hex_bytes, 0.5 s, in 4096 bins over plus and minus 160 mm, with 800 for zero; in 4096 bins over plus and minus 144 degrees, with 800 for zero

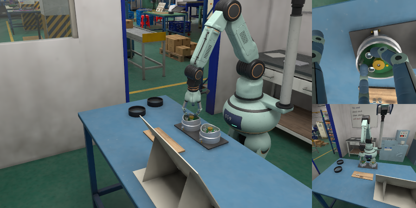R 202 664 1427, 4 98 17, -17 17 -97, 74, tips 0 -86 146, 19 11 148, -24 14 148. Base. Camera 749, 0 39 92, 100 0 0

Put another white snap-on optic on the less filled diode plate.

4E4A146A27FD8459977F880080080080B8007F48597D5800800800800
